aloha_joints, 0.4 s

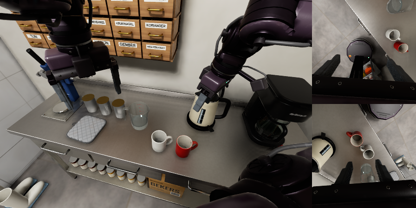R joints 30 129 -3 132 -73 44 119, 332 -346 392, 17 10 -98, -23 97 6, 53. L joints 163 -7 -135 86 -29 75 -163, 441 -51 469, 0 0 -100, 0 -100 0, 110. Torso joints 867. Camera 126 -46 685, 64 -38 -67, -51 -86 0
[2.840, -0.123, -2.363, 1.507, -0.498, 1.302, -2.848, 1.00, 0.517, 2.247, -0.052, 2.297, -1.265, 0.771, 2.077, 0.48, 0.867]

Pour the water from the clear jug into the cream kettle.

[2.841, -0.119, -2.366, 1.512, -0.497, 1.300, -2.850, 1.00, 0.658, 2.075, -0.474, 2.350, -0.966, 0.379, 1.731, 0.35, 0.867]
